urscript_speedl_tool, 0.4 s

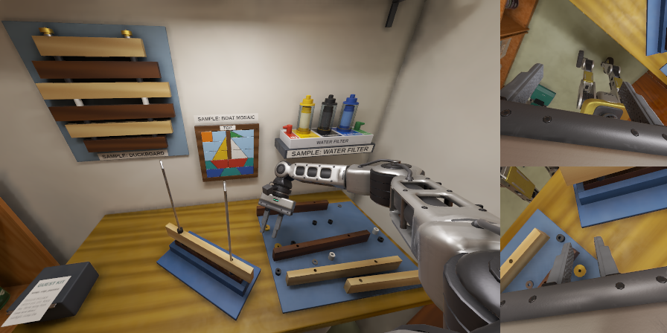R 61 462 398, -30 80 -52, -87 0 49, 31. L -340 133 38, 0 100 0, 85 0 53, 110. Base. Head -32 29. Camera 579, 0 48 88, 100 0 0

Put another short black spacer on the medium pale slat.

speedl(in_tool([-0.100, -0.183, -0.028, 0.40, 0.01, -0.55]), a=5) # right
rq_move(183) # right
speedl(in_tool([0.000, 0.000, 0.000, 0.00, 0.00, 0.00]), a=5) # left
rq_move(0) # left
set_base([0.000, 0.000, 0.000])
set_head([0.00, 0.00])
